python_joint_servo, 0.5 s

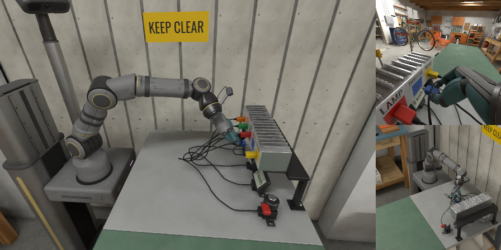R joints 19 28 34 75 113 -66 -46, 637 -69 166, 64 -2 -77, -2 -100 1, 5, tips 13 27 104, 13 53 105, 5 38 53. Torso joints 454. Base. Camera 527 -606 536, -8 86 -50, 100 8 -2
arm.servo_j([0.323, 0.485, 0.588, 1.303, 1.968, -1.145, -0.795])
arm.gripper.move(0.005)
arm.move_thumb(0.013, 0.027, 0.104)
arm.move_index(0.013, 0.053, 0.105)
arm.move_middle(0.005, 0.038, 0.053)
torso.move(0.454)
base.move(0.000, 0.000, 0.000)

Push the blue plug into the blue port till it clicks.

arm.servo_j([0.298, 0.531, 0.575, 1.247, 1.934, -1.131, -0.772])
arm.gripper.move(0.000)
arm.move_thumb(0.014, 0.039, 0.100)
arm.move_index(0.015, 0.042, 0.101)
arm.move_middle(0.005, 0.037, 0.053)
